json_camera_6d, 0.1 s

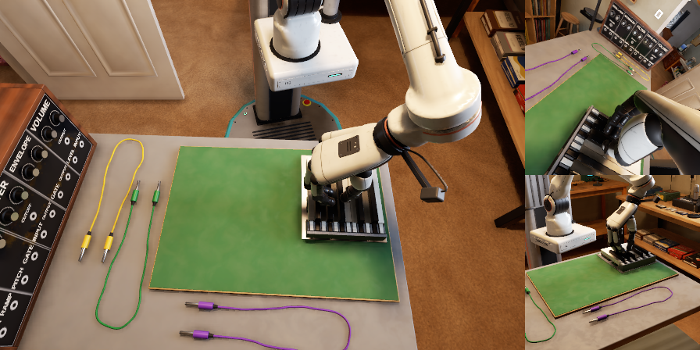R 160 46 656, 16 49 86, -98 -1 19, 11, tips 21 48 176, 32 78 175, 8 81 176, -14 57 94, -30 56 84. Camera 1545, -3 -48 -88
{"arm": {"position": [0.160, 0.046, 0.656], "rotation": [-0.095, 0.874, -0.477, -0.982, -0.005, 0.187], "gripper": 0.011, "thumb": [0.021, 0.048, 0.176], "index": [0.032, 0.078, 0.175], "middle": [0.008, 0.081, 0.176], "ring": [-0.014, 0.057, 0.094], "little": [-0.030, 0.056, 0.084]}}

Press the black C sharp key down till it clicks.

{"arm": {"position": [0.161, 0.047, 0.660], "rotation": [-0.094, 0.879, -0.468, -0.982, -0.004, 0.189], "gripper": 0.029, "thumb": [0.021, 0.043, 0.176], "index": [0.035, 0.100, 0.179], "middle": [0.009, 0.097, 0.179], "ring": [-0.014, 0.057, 0.093], "little": [-0.030, 0.056, 0.084]}}
